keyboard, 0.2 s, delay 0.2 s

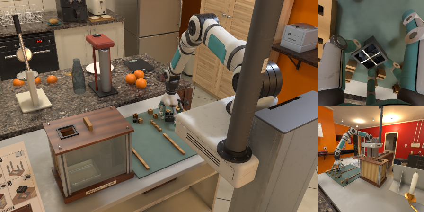R 99 895 1341, 0 100 0, -100 0 -3, 57, tips 0 -37 146, 89 -29 145, 21 30 146, -21 30 146, -89 -29 145. Base. Camera 935, 2 53 85, 100 -5 0

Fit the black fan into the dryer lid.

> a12 r39 s19 q2 x15
